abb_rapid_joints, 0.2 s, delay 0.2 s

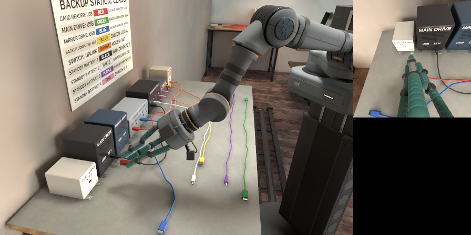R joints -57 64 68 86 35 -34 -35, 779 -9 101, 75 -31 -59, -5 -91 41, 20. Torso joints 834. Base. Camera 900 618 552, -35 -82 -45, -92 39 1
MoveAbsJ [-56.7,63.6,67.7,86.0,34.5,-33.9,-35.4], vmax, fine, tool0;
g_MoveTo 20.0;
Set_torso [834.2];
Set_base [0.0,0.0,0.0];

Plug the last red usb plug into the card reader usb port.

MoveAbsJ [-38.1,33.0,69.3,74.4,89.9,-34.8,-71.7], vmax, fine, tool0;
g_MoveTo 0.2;
